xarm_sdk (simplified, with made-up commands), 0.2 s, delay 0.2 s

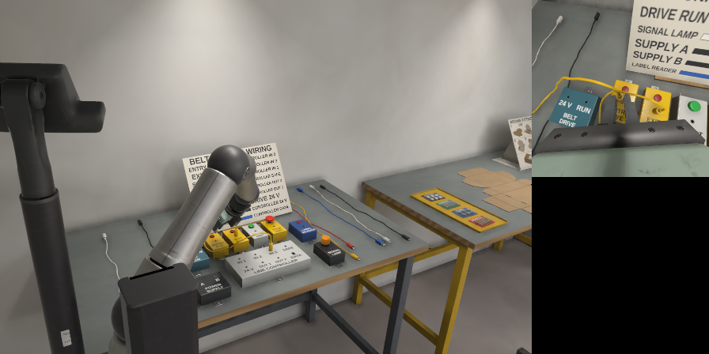R 512 -390 103, 58 21 -79, 33 -94 0, 13. Base. Camera -748 166 882, 79 -47 -39, -50 -87 3
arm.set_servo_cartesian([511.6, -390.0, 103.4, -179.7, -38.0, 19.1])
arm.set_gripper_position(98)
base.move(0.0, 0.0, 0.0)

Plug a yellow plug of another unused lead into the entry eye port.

arm.set_servo_cartesian([511.3, -390.7, 92.4, -179.9, -37.9, 19.3])
arm.set_gripper_position(0)
base.move(0.0, -0.2, 0.0)
